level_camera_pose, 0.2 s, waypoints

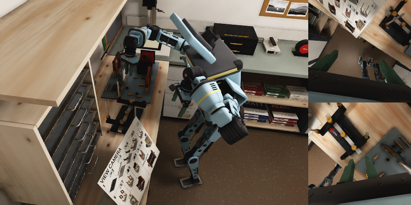R -137 884 1234, -9 98 -18, -74 5 67, 28. L 146 822 862, -26 97 -5, -20 0 98, 110. Base. Camera 1175, 2 68 73, 100 -3 0
R466721558491598482426505567028 L537706466474597495480500598110 B500500500

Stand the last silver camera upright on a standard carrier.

R463721571489598486435504576028
